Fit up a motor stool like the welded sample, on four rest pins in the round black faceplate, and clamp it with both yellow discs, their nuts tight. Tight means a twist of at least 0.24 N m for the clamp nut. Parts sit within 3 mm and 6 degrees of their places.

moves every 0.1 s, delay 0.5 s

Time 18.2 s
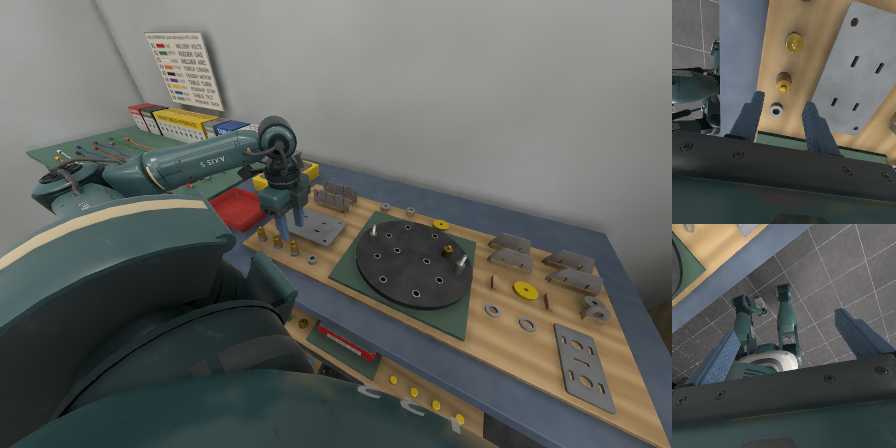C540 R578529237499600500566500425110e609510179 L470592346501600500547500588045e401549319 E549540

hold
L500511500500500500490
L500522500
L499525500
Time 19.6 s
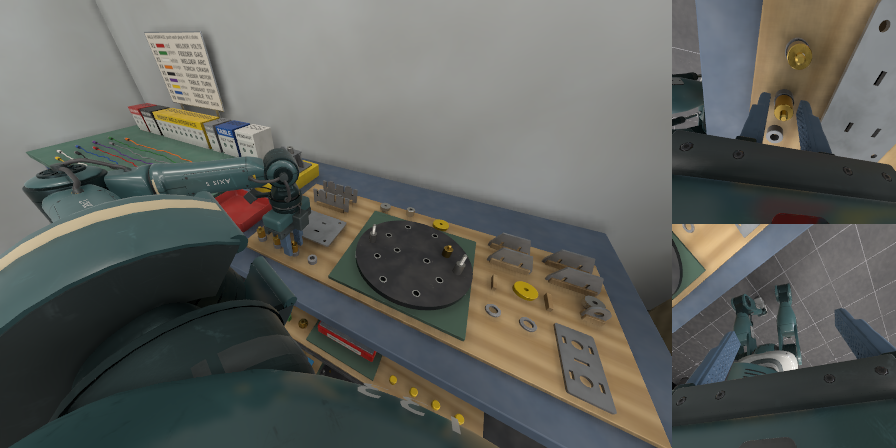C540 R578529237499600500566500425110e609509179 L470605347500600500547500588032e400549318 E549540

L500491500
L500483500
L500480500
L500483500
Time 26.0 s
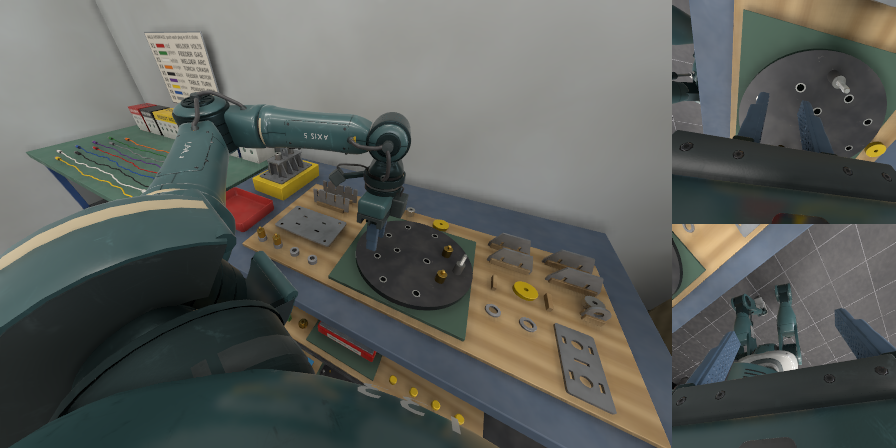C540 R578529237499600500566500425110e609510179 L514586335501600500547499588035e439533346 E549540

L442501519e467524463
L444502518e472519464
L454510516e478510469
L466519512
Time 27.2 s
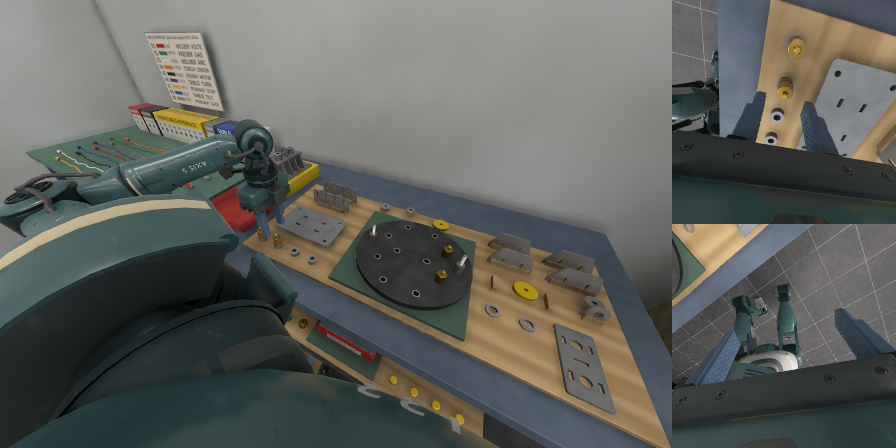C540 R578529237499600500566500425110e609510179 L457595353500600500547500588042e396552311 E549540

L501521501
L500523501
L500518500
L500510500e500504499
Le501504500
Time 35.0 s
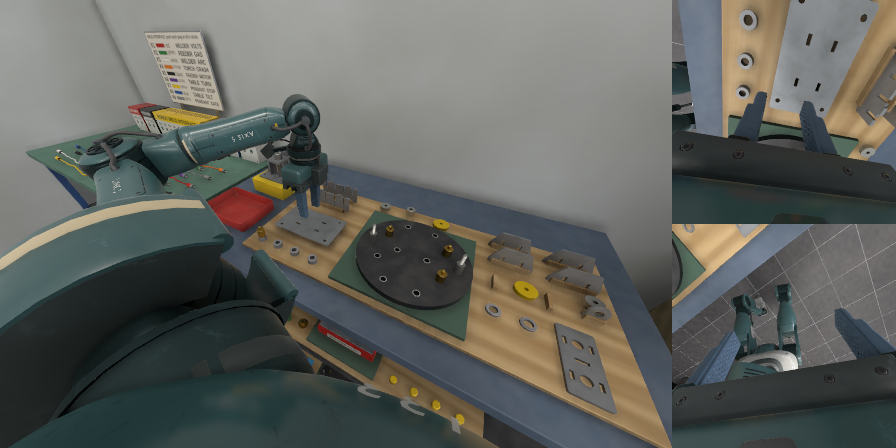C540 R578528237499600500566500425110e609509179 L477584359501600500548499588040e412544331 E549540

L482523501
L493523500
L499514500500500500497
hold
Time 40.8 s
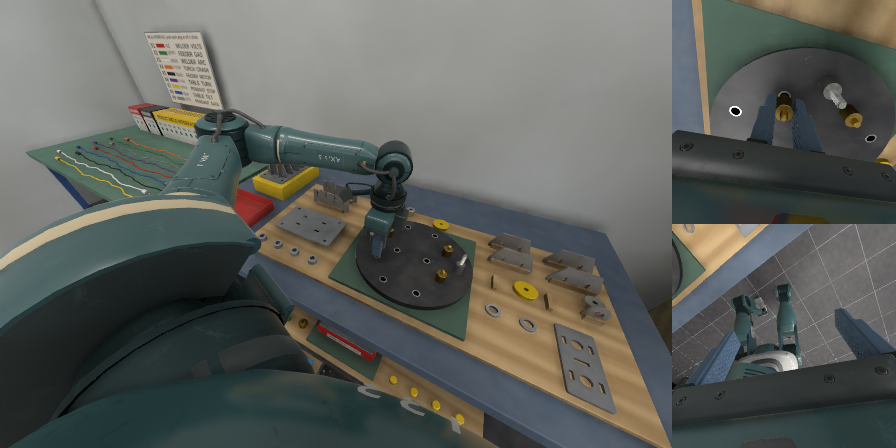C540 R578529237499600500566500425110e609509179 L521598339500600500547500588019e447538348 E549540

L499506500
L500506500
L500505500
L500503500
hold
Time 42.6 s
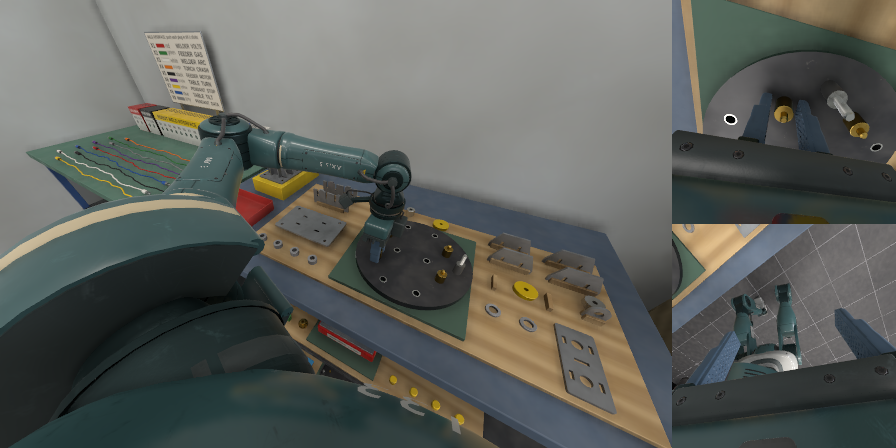C540 R578529237499600500566500425110e609509179 L521602340499600500547500588029e447540349 E549540

L456499536497500502500
L454504537497500502528
L454507537497500502500
L455507536497500502527
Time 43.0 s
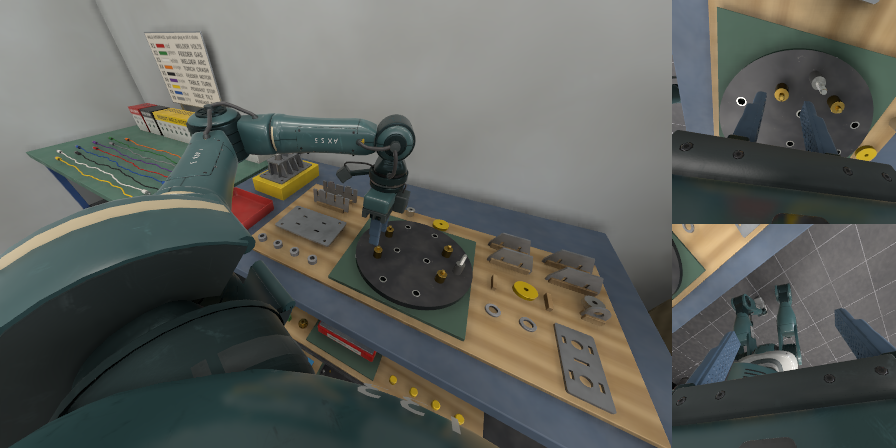C540 R578529237499600500566500425110e609509179 L519586342500600500547500588045e445536348 E549540

L456507536498500502500
L457508535498500502516
L466516527
L478523518499500501500
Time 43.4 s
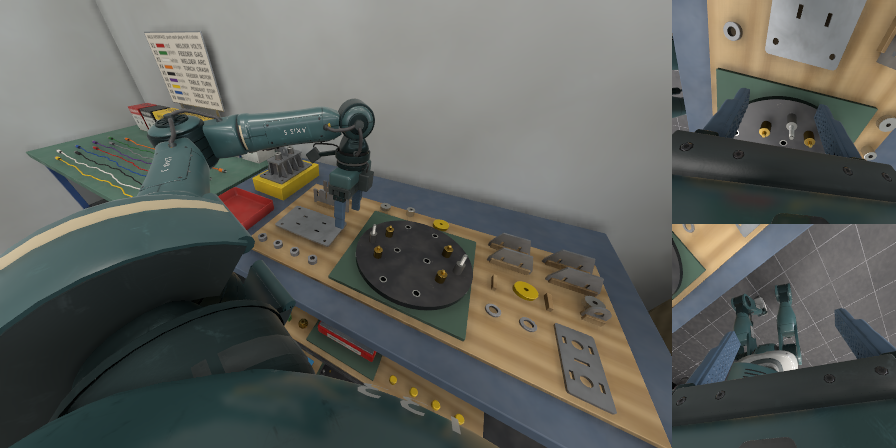C540 R578529237499600500566500425110e609509179 L501586356497600495547506588080e431538343 E549540

L489525508
L496522503
L500513500
L501505500
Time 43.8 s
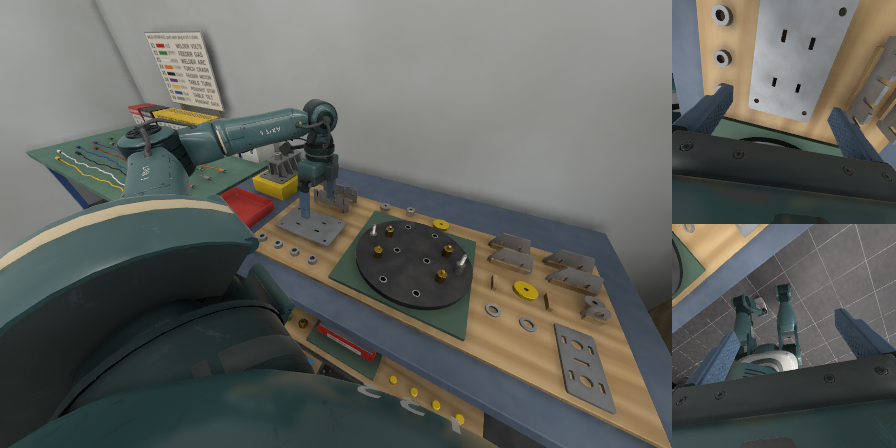C540 R578529237499600500566500425110e609509179 L483589370495599491547510588110e421541338 E549540

hold
hold
L500500499
L500501498
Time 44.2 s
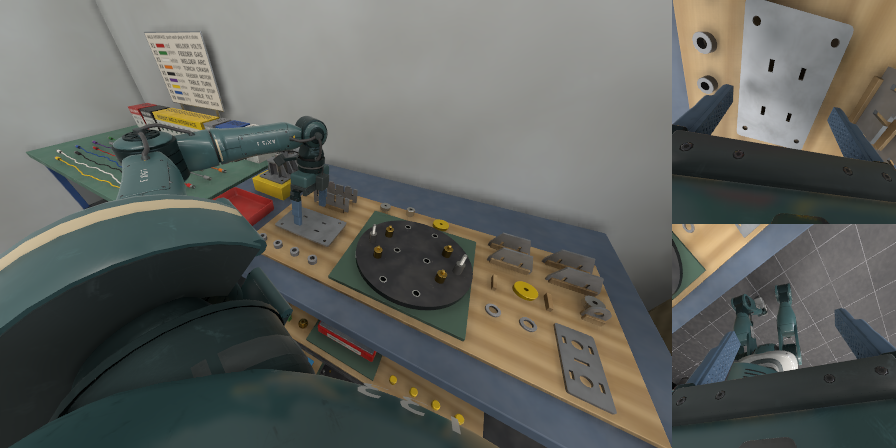C540 R578529237499600500566500425110e609509179 L478598374494599490547511587110e419542337 E549540

L500507497500500499500
L499514497
L499516498
L499514498
L498508497
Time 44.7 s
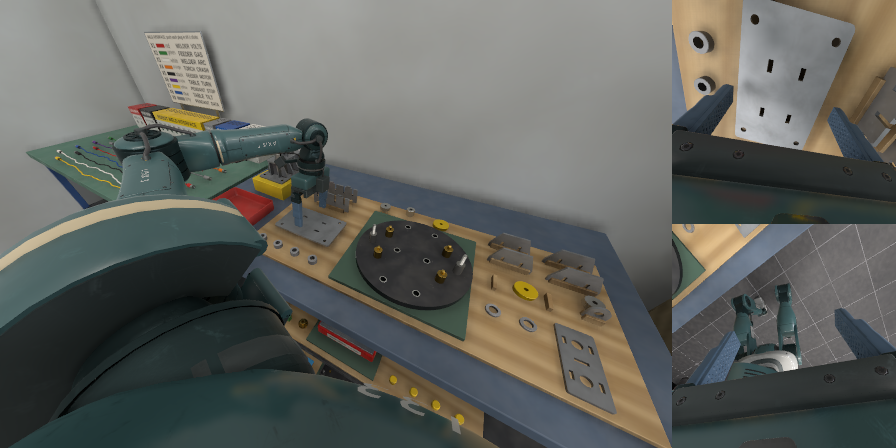C540 R578529237499600500566500425110e609509179 L479599374494599491547511587110e419542337 E549540

L497503496
L498502497
L499503498
L499504499502500499500
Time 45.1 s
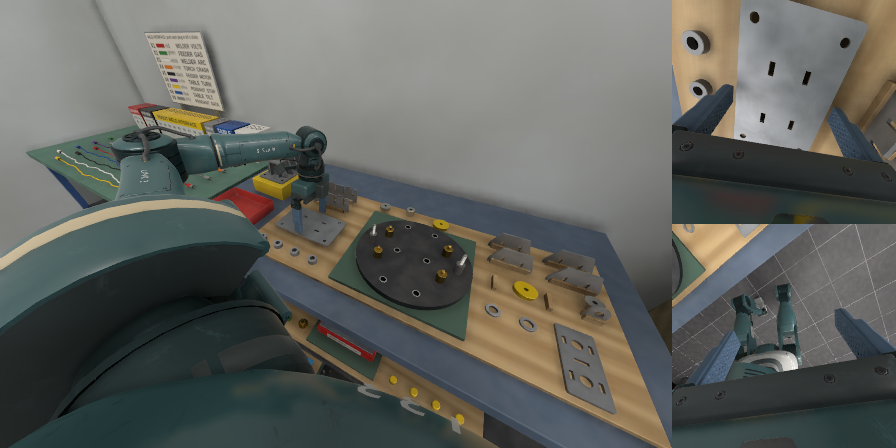C540 R578529237499600500566500425110e609509179 L478604373495599490547511587110e419543336 E549540

L499503499504500498500
L500502499506500497500
L500501499506500497490
hold
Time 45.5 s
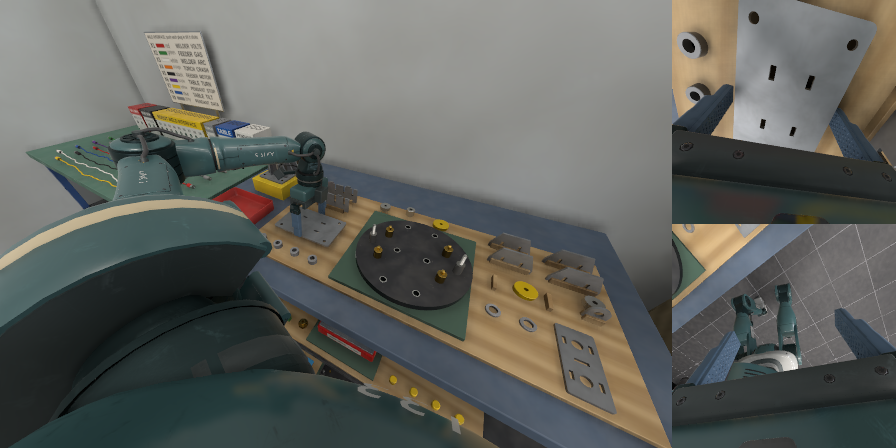C540 R578529237499600500566500425110e609509179 L478606372496600491547510588110e418543336 E549540

hold
hold
hold
L500501500501500499500
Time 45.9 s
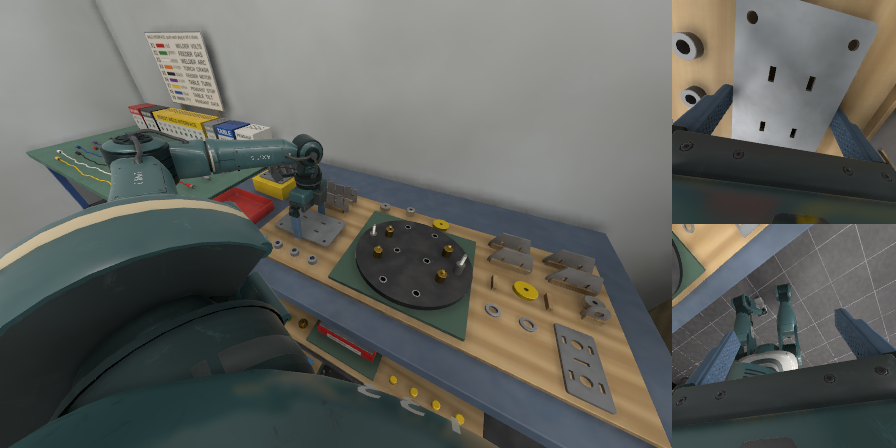C540 R578529237499600500566500425110e609509179 L478607371498600497548504588110e415543334 E549540

hold
hold
L500494500
L500487500
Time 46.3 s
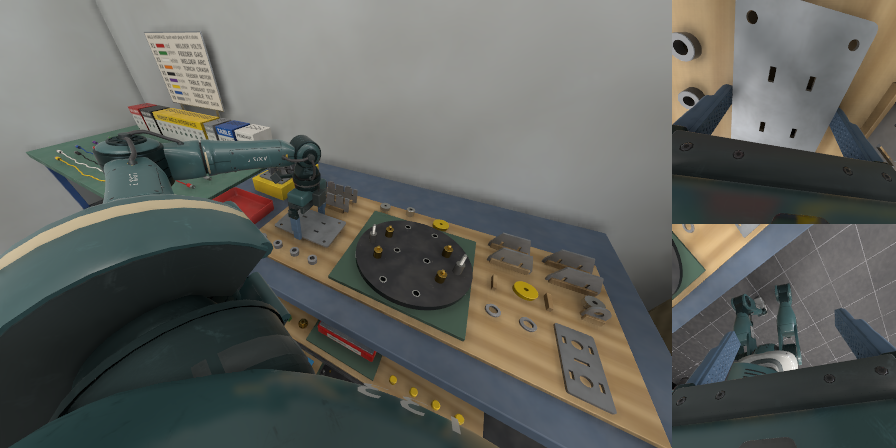C540 R578529237499600500566500425110e609509179 L478607371499600499548501588110e414543333 E549540

L501480500
L501481500
L501486500
hold
L500496500
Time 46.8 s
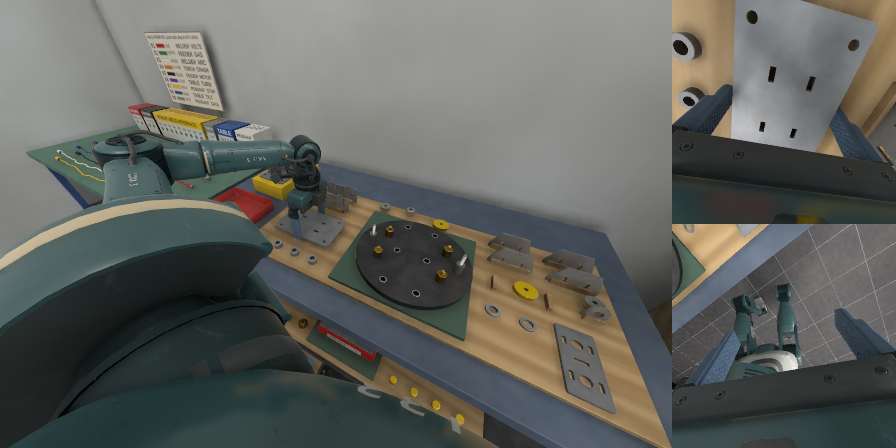C540 R578529237499600499566500425110e609509179 L477607371500600499548501588110e414543333 E549540

hold
L500495500
L502485499
L507473497
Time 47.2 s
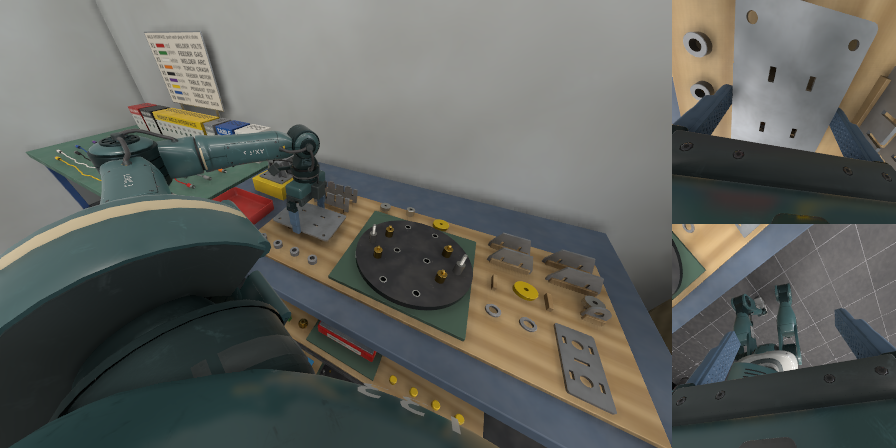C540 R578529237499600499566500425110e609509179 L478601371500600500548500588110e413543332 E549540

L522469489
L538472481499500501500
L550479476
L555486473499501501500
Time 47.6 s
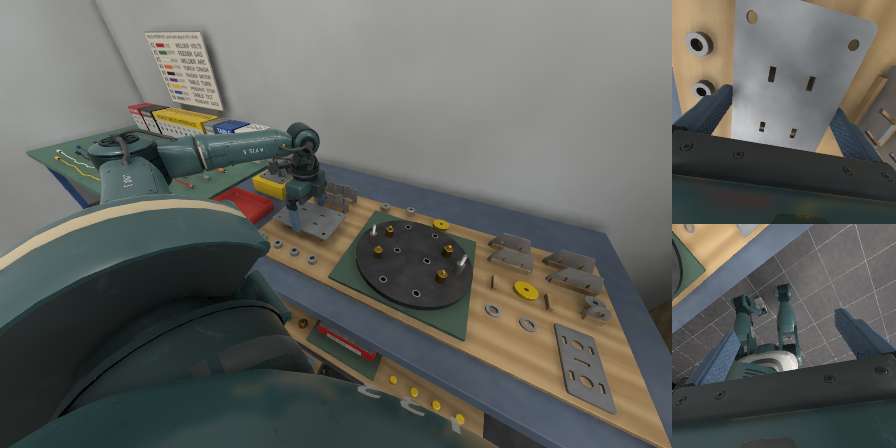C540 R578529237499600499566500425110e609509179 L478600371500600500548500588110e413543332 E549540

L556490472
L556490471499501500500e546492519
L556489472499500500500e550491517
L556488473499500500500e551490513
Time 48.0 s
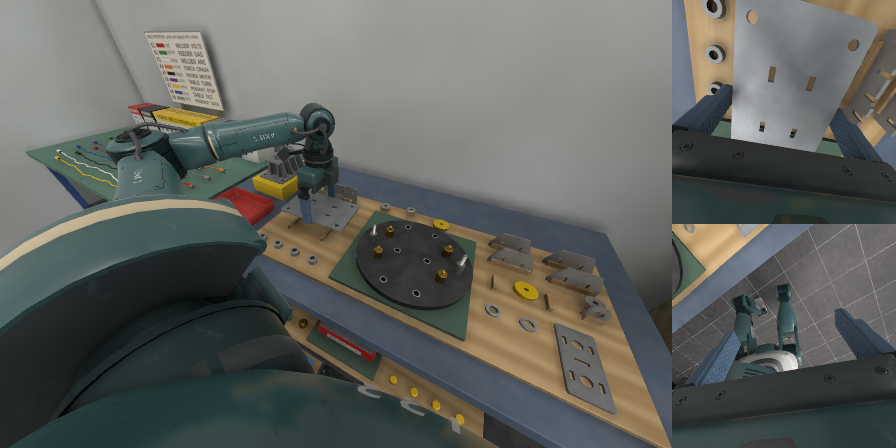C540 R578529237499600499566500425110e609509179 L488588366499600499547501588110e418542336 E549540

L555490472
L554491473499500500500
L547499476
L536511481
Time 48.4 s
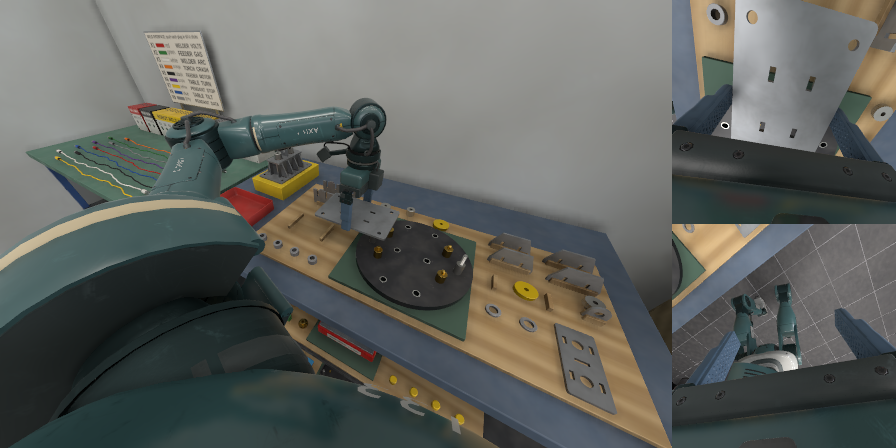C540 R578529237499600499566500425110e609509179 L509585356498600498548502588110e436540345 E549540

L519523490
L507528497500501500500
L500524500
L499515500500500500500
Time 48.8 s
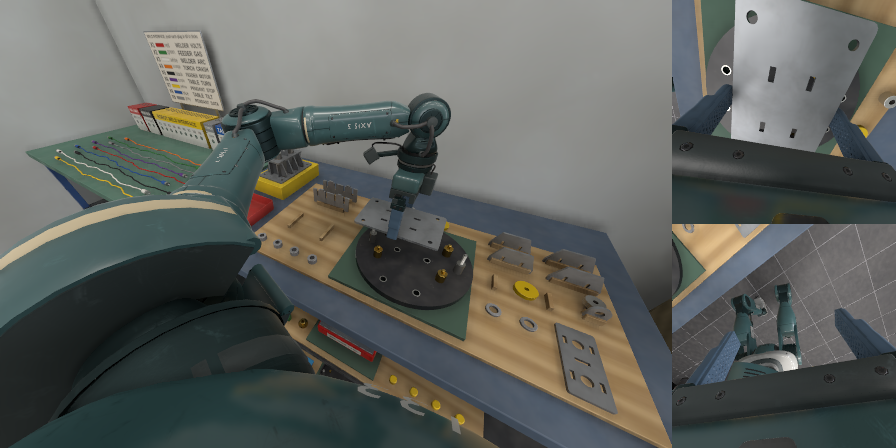C540 R578528237499600499566500425110e609509179 L535581344498600496548504588110e459536350 E549540

L499505500
hold
hold
hold
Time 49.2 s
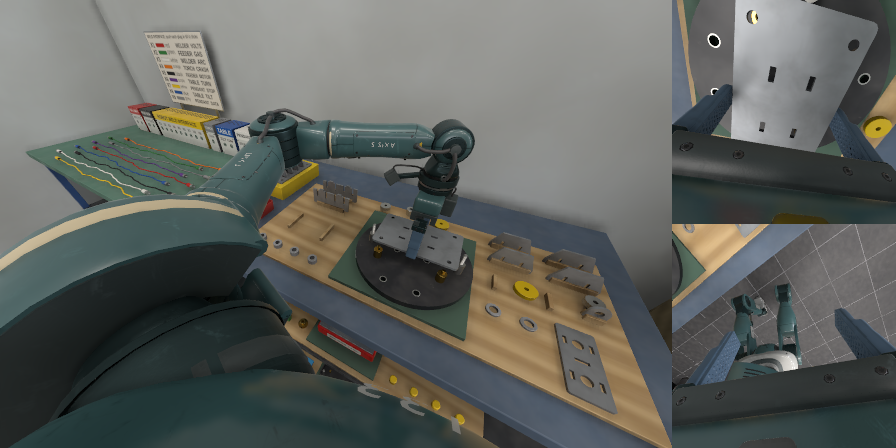C540 R578528237499600499566500425110e609509179 L542590340498600496548504588110e469539350 E549540

L499498500
L499499501
L499501500
L500502500
L500503499
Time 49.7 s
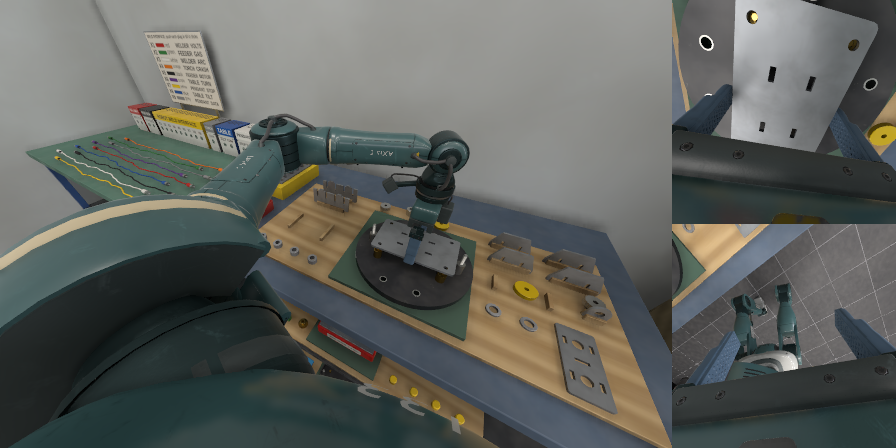C540 R578528237499600499566500425110e609509179 L542595340498600496548504588110e469541350 E549540

L500503500
L500503500
L500502500
hold
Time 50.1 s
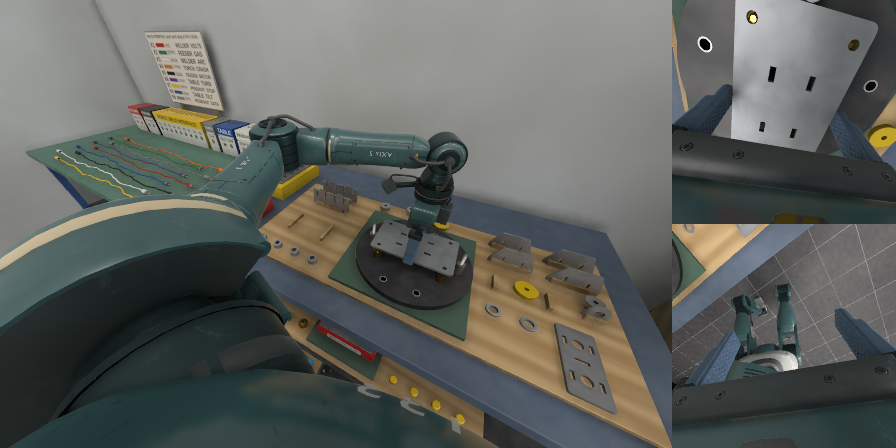C540 R578528237499600499566500425110e609509179 L542595340498600496548504588110e469541350 E549540

hold
L499501500500500500514
hold
hold
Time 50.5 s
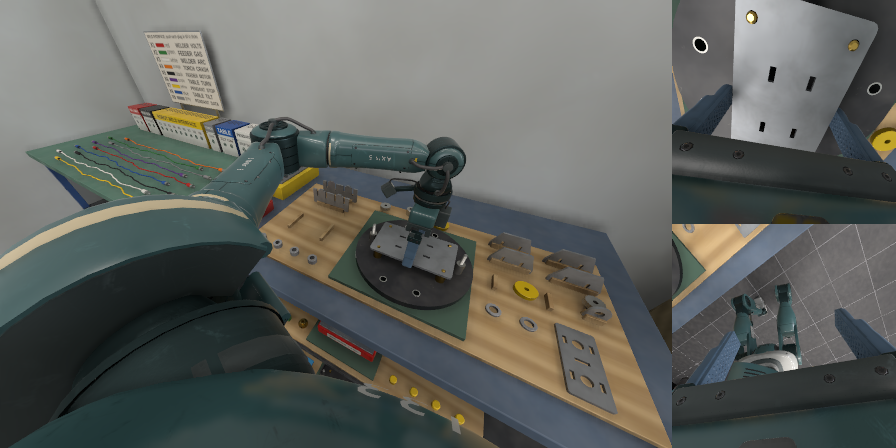C540 R578528237499600499566500425110e609509179 L542597340498600496548505588110e469542350 E549540

L499502500498500501500
L499504500497500502500
L499506499494500503500
L499506498492499504500
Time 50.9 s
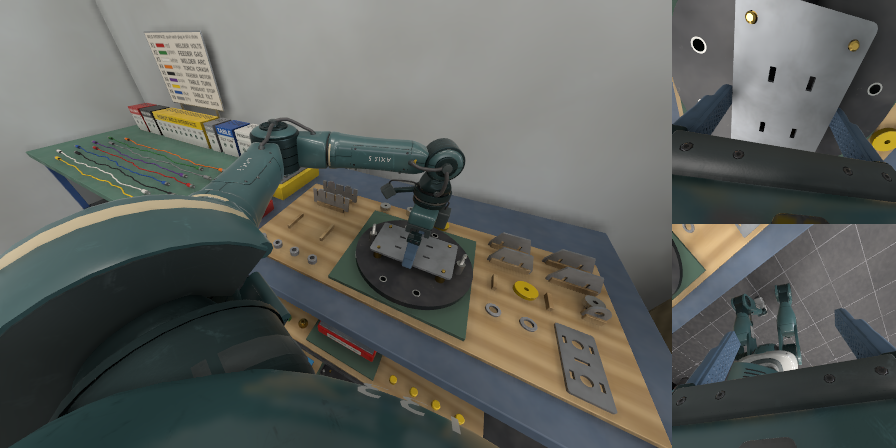C540 R578528237499600500566500425110e609509179 L542598340498600497548504588110e468543350 E549540

L499504498492500505500
L499500499493500504500
L500497499494500503500
L500496500495500503500
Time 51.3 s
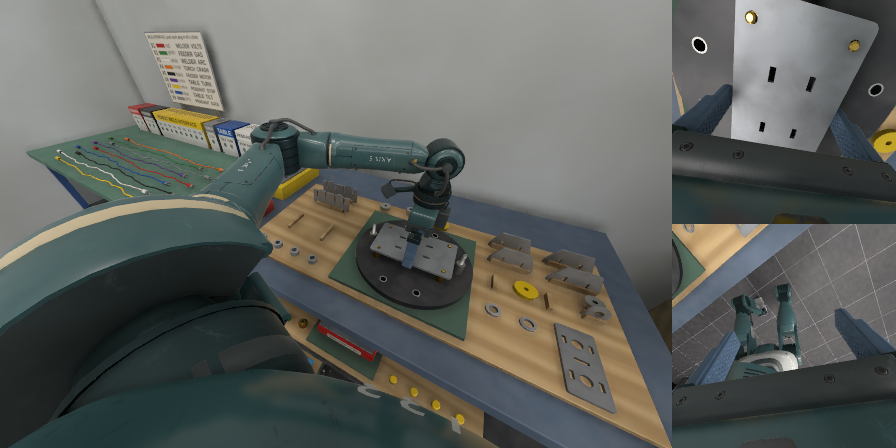C540 R578528237499600500566500425110e609509179 L542598341497600495548506588110e469543350 E549540

L501494502497500502500
L502490504
L503485506502500499500
L503483506504500498500e498489500
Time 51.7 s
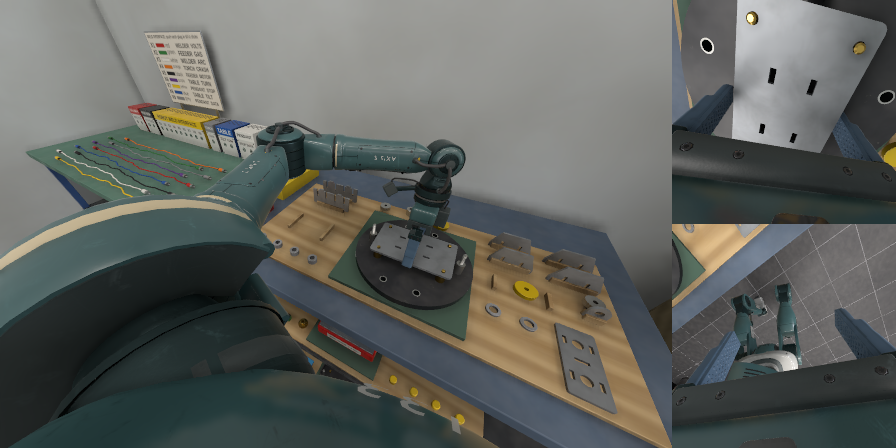C540 R578528237499600500566500425110e609509179 L542599340492598484547518586110e471544350 E549540

L503488504e500491500
hold
L500500500
hold
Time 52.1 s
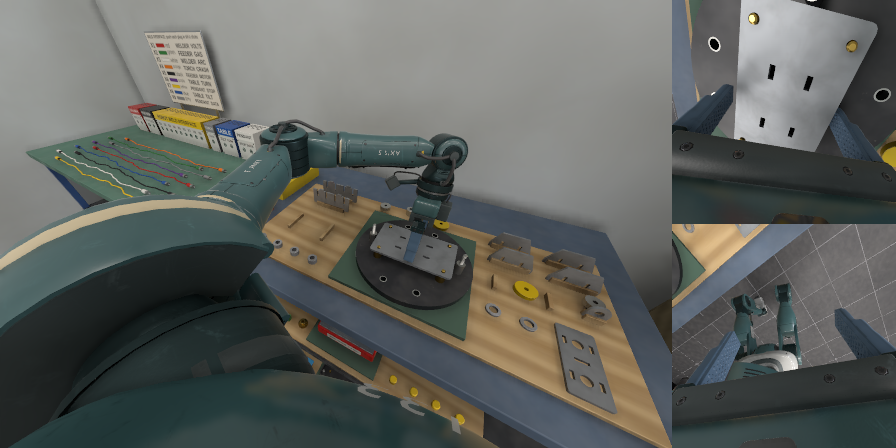C540 R578528237499600500566500425110e609509179 L542596341490598481547522586110e473544350 E549540

L499499501501500500494
L493495508501500499500
L484491517501500499484
L473490530502500498500
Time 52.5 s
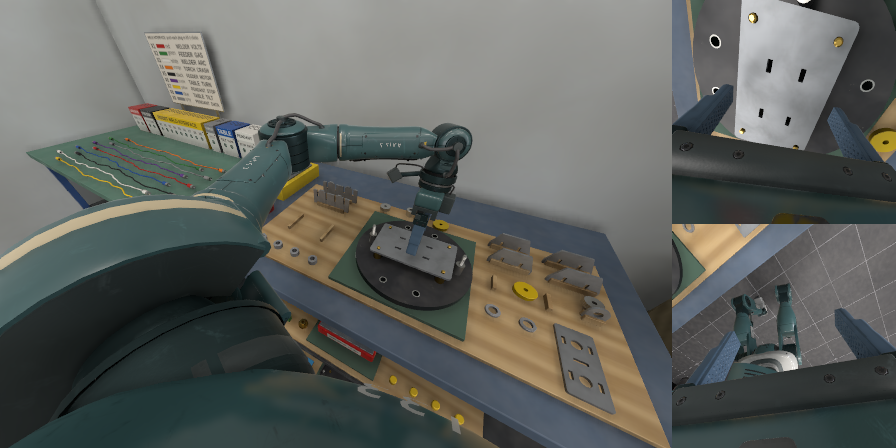C540 R578529237499600500566500425110e609510179 L543593342491598484547518586110e473541350 E549540

L465492539503500498481
L460493544504500498500
L459492545504500499481
L458492546504500499500
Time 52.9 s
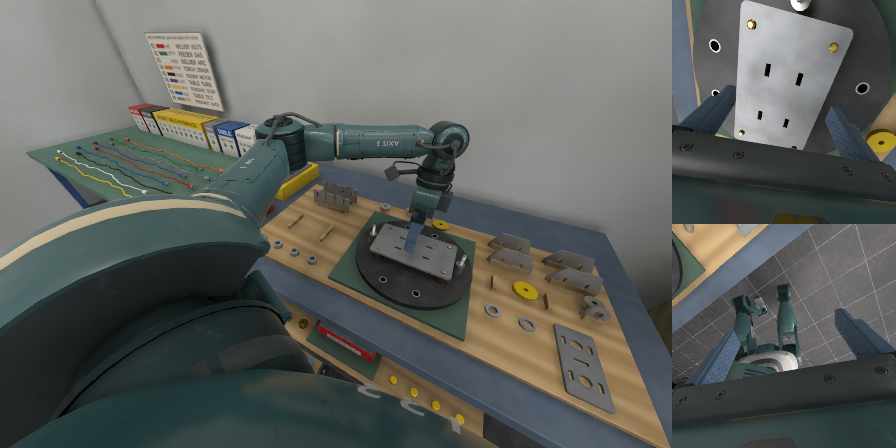C540 R578529237499600500566500425110e609510179 L541591344492599485547517587100e471541350 E549540

L458492545503500498480
L458492545504500498500
L459492545504500498480
L459493545504500499500
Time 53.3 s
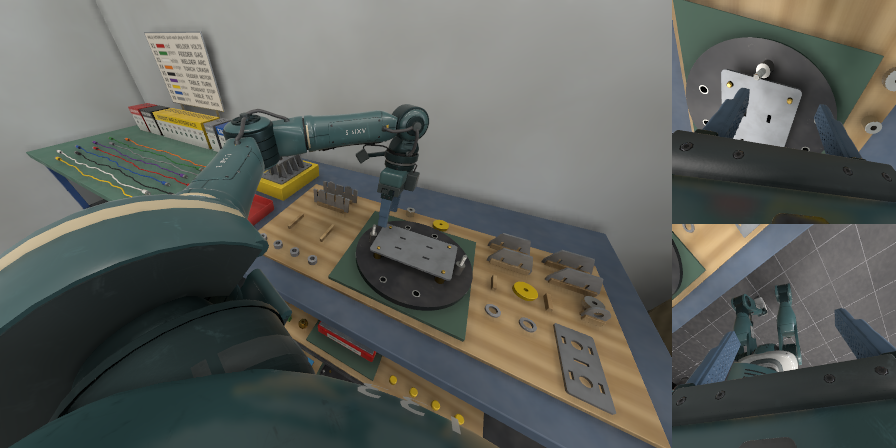C540 R578529237499600500566500425110e609510179 L526588360495599489547512587072e458540350 E549540

L460495543504500499488e485495495
L467505535503500499500e488499496
L477515525503500499500e491503497
L488523513
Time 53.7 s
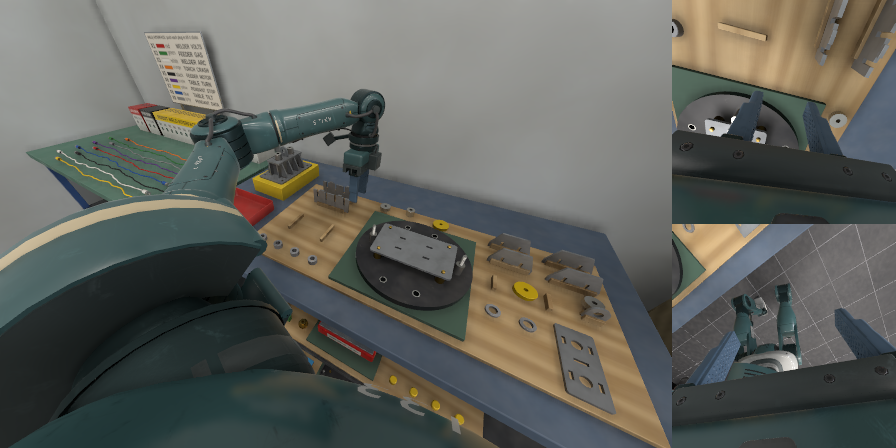C540 R578529237499600500566500425110e609510179 L508584379497600495548506588043e445540348 E549540

L496523505
L499515500
hold
hold
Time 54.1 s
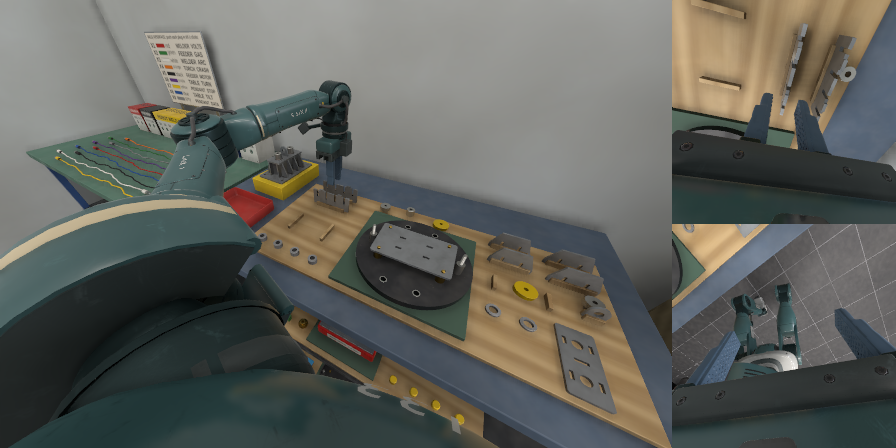C540 R578529237499600500566500425110e609509179 L493584395500600499548501588027e439539346 E549540

L501500500
hold
hold
L501511500500499499490
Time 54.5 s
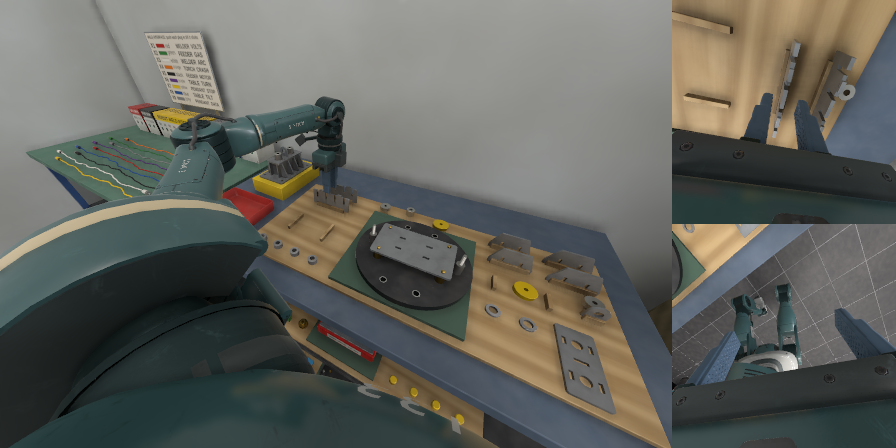C540 R578529237499600500566500425110e609510179 L491592397499600500548500588027e437541346 E549540

L502522499
L501525499
L501519500
L500510500
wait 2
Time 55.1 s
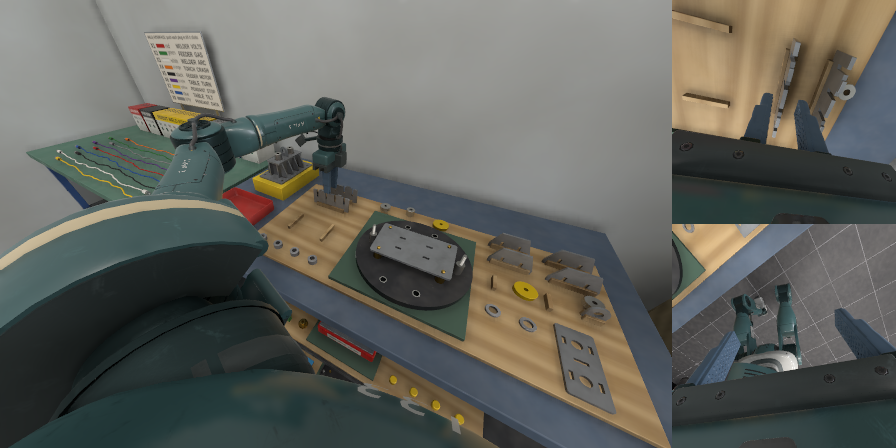C540 R578529237499600500566500425110e609510179 L492593397500600500547500588025e437541346 E549540

L500500500500500500483
hold
hold
hold
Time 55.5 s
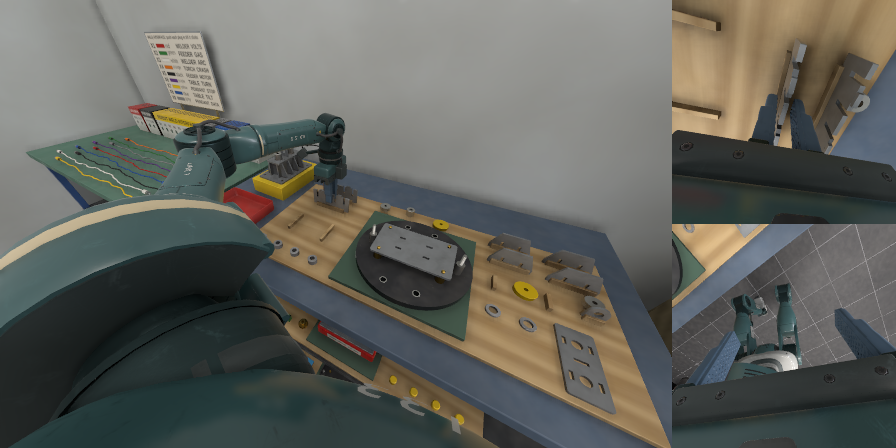C540 R578529237499600500566500425110e609510179 L492601397500600500547500588017e437543346 E549540

hold
hold
L500491500
L500482500
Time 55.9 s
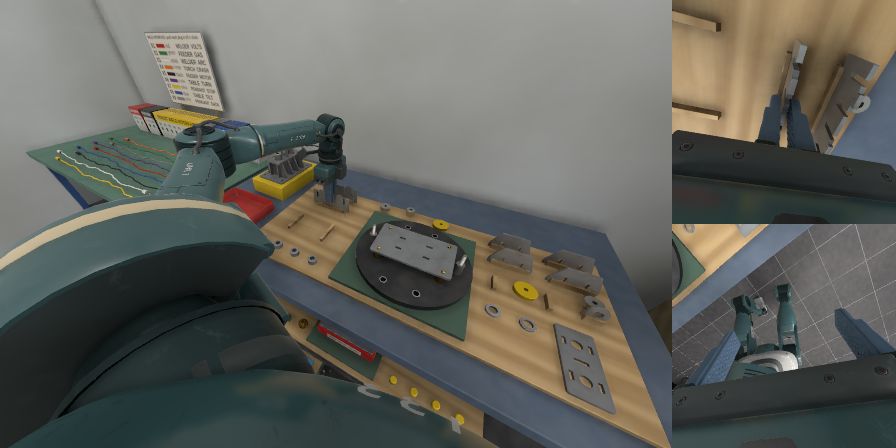C540 R578529237499600500566500425110e609510179 L492601397500600500547500588005e437543346 E549540

L500477500
L501480500
L500488500
hold
hold
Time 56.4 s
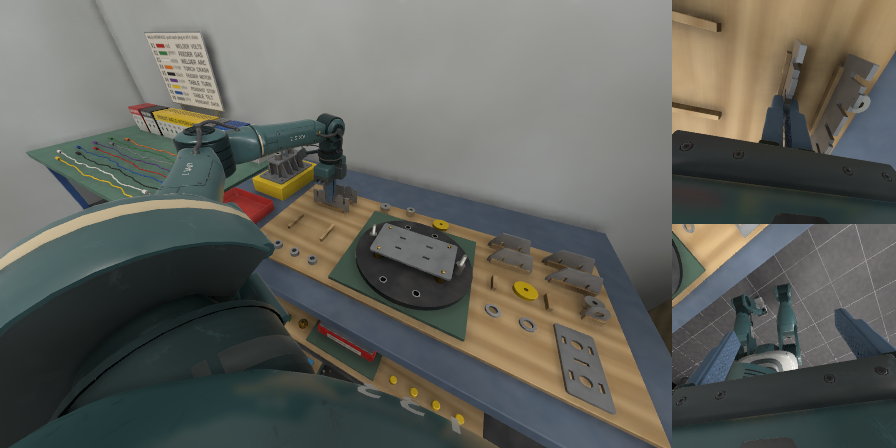C540 R578529237499600499566500425110e609510179 L492600397500600500547500588004e437543346 E549540

hold
L507494491
L515488481
L526485468
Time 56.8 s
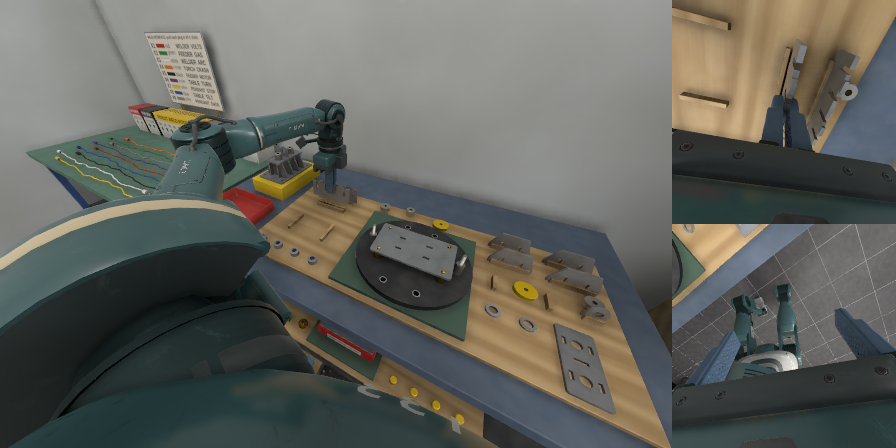C540 R578529237499600500566500425110e609510179 L492593397500600500547500588004e437542346 E549540

L532485459499501500500
L537485454
L537484452e514494504
L537484451e519491505
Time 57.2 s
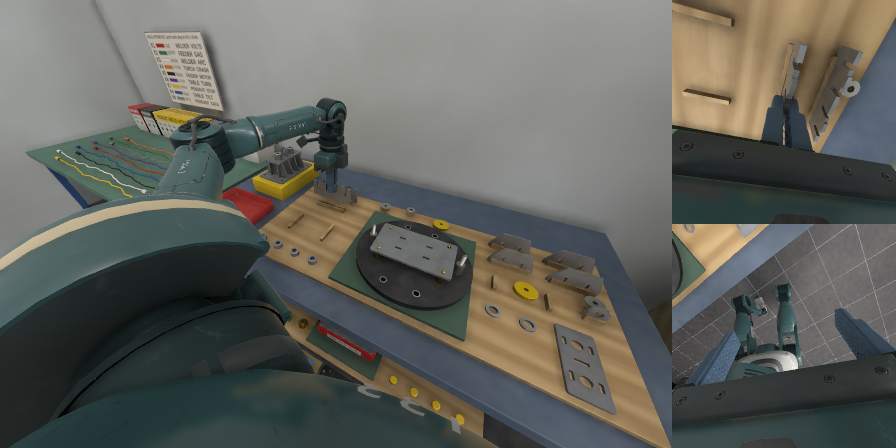C540 R578529237499600499566500425110e609509179 L494592395500600500547500588004e437542345 E549540

L537485451e522490505
L538485452e526492505
L538485452499500500500
L537485452
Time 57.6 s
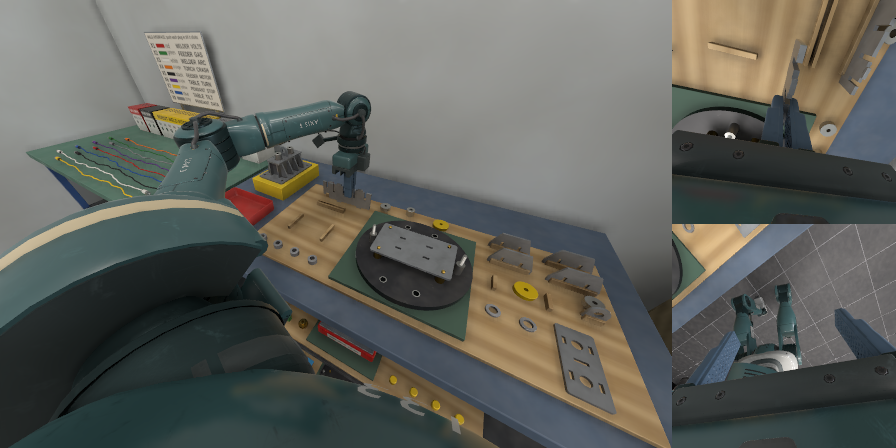C540 R578529237499600499566500425110e609509179 L505586380500600500548500588004e439540346 E549540

L536486453
L532495458
L527505465
L516519479
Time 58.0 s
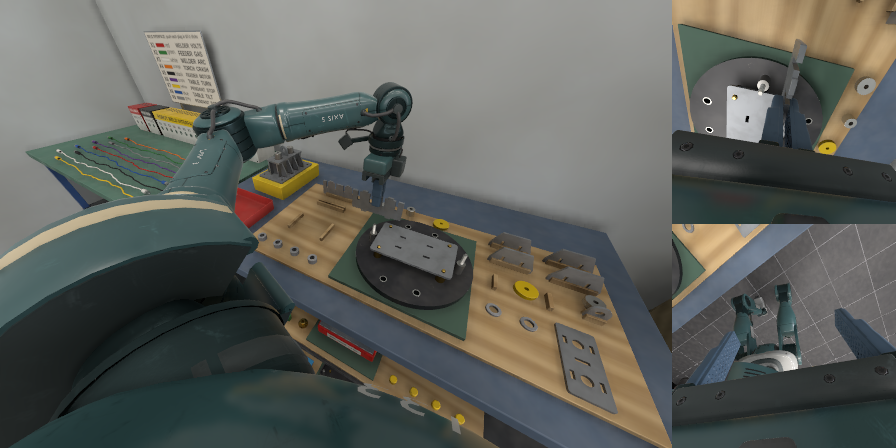C540 R578528237499600499566500425110e609509179 L521580360500600500548500588004e448536348 E549540

L506528492
L500526499
L499517500
L499507500
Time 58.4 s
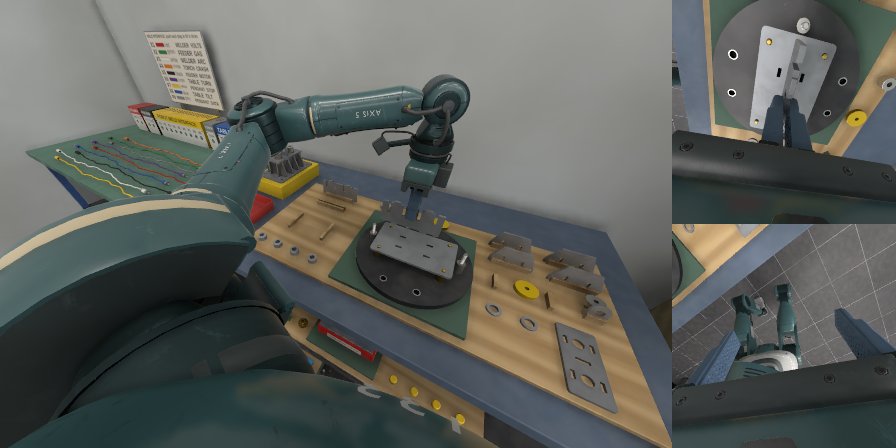C540 R578528237499600500566500425110e609509179 L537575340500600499548501588004e462533350 E549540

hold
hold
hold
L500500501
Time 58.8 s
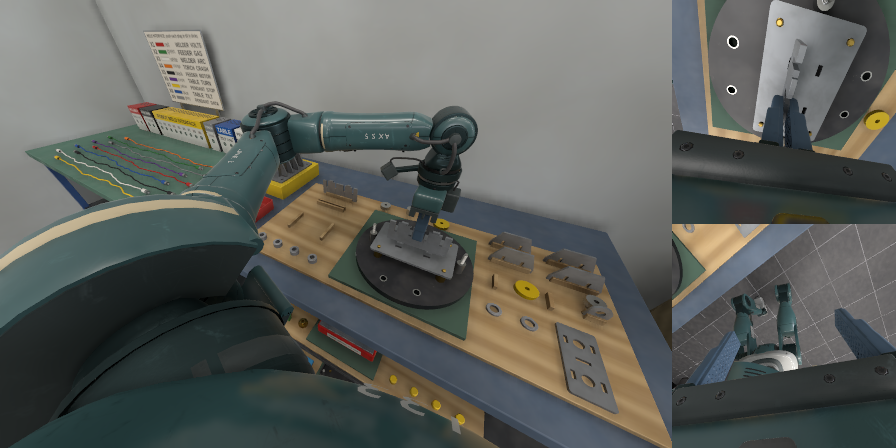C540 R578528237499600499566500425110e609509179 L540585336500600499548501588004e467537350 E549540

L500502501501500501500
L499503501
L500503500501500500500
L500503500
L499503500
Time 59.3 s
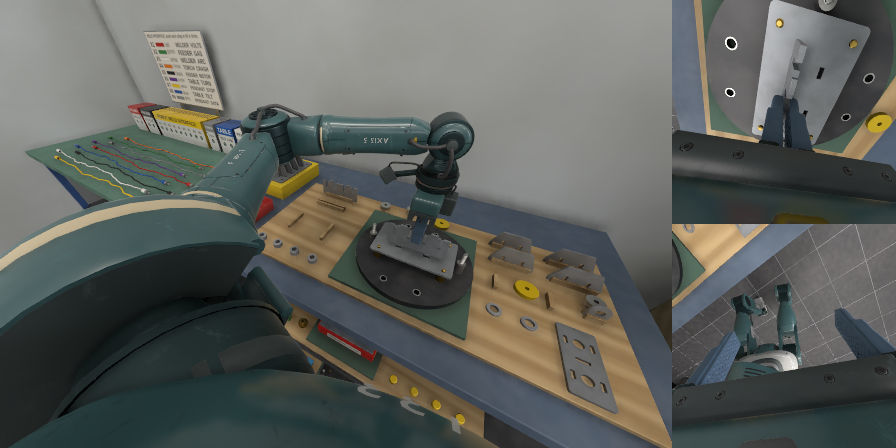C540 R578528237499600500566500425110e609509179 L540586336500600499548501588004e466538350 E549540

L499502500
L499501499
hold
L500500500
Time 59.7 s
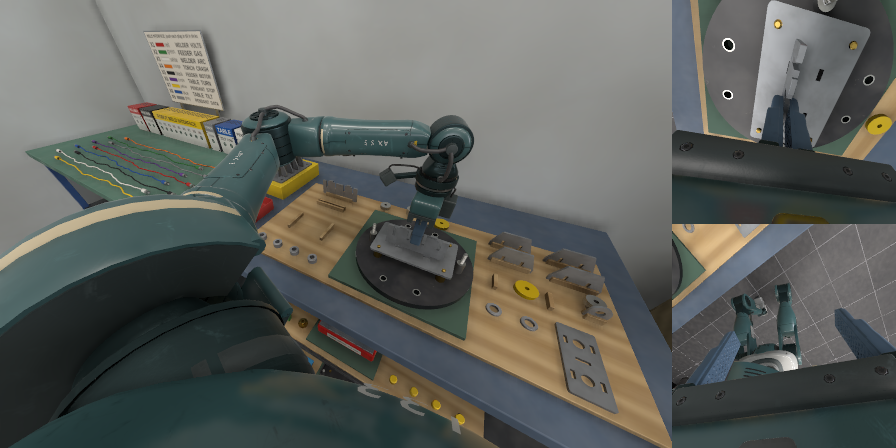C540 R578528237499600500566500425110e609509179 L540588336500600500548500588004e466538350 E549540

hold
hold
hold
L500500500500500500514
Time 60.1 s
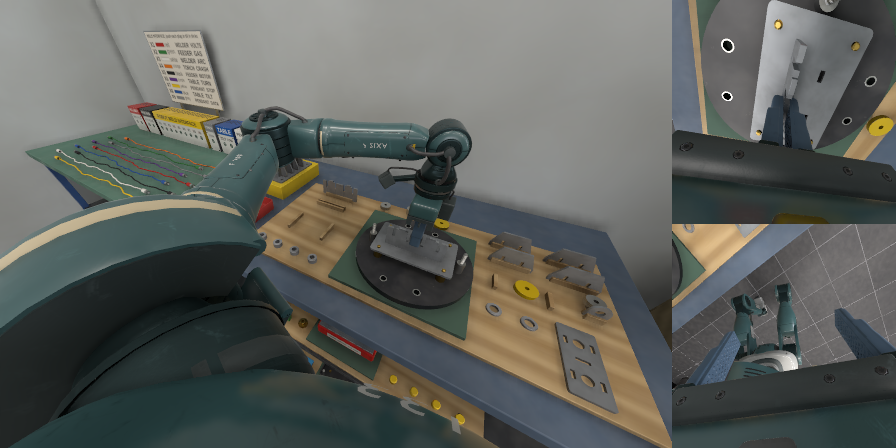C540 R578528237499600500566500425110e609509179 L540588336500600500548500588004e466538350 E549540

L500500500500500500509
hold
hold
hold
hold
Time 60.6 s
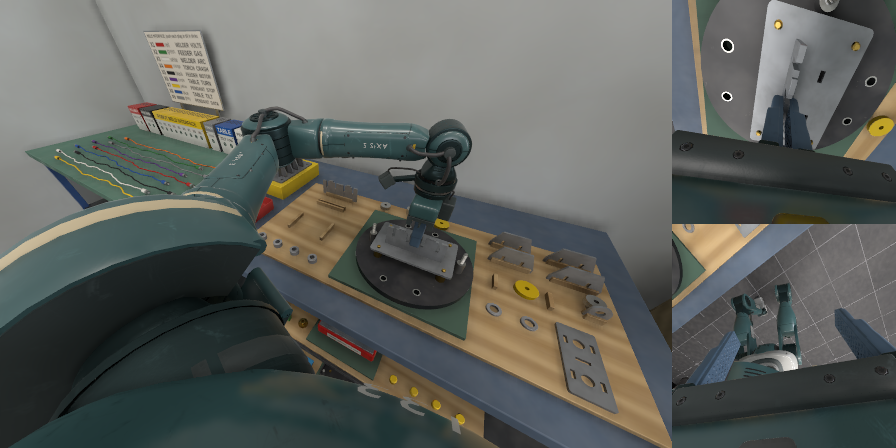C540 R578528237499600500566500425110e609509179 L540589336500600500548500588004e466539350 E549540

L500488500
L499474501500500500504e501486499
L497461508
L492459516
L483474532
L476493545
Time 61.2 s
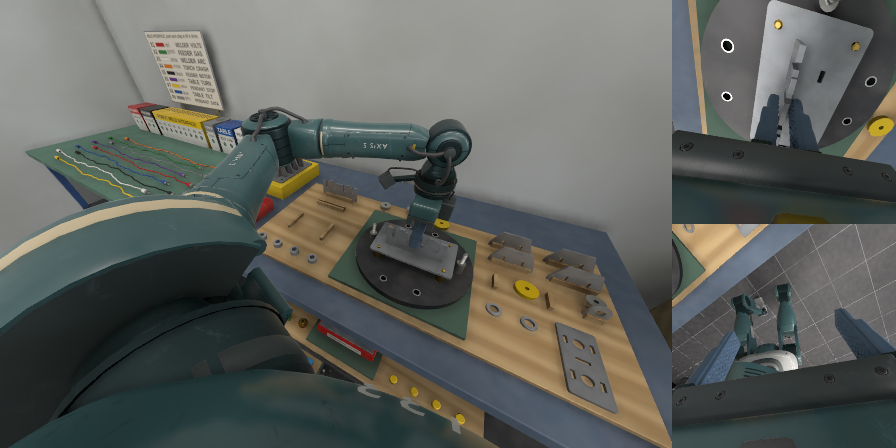C540 R578528237499600500566500425110e609509179 L540588336500600500548500588013e466539350 E549540

L472504553
L471507554500500500503
L471507553
L471507552500500501504
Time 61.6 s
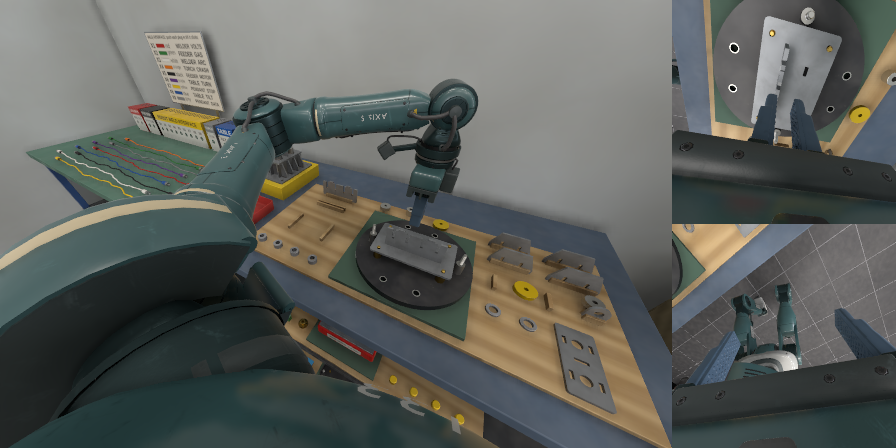C540 R578529237499600500566500425110e609509179 L537574341500600500548500588017e465533350 E549540

L472507552e488501498
L472507553501500500500e493498499
L472506553
L471506553501500500504
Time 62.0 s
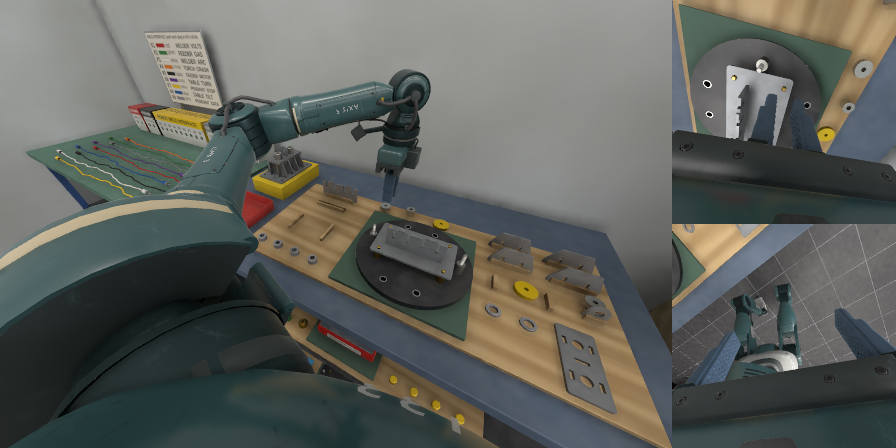C540 R578528237499600500566500425110e609509179 L526575362500600500548500588021e454535349 E549540

L472507552
L474509550
L479515541
L485522528
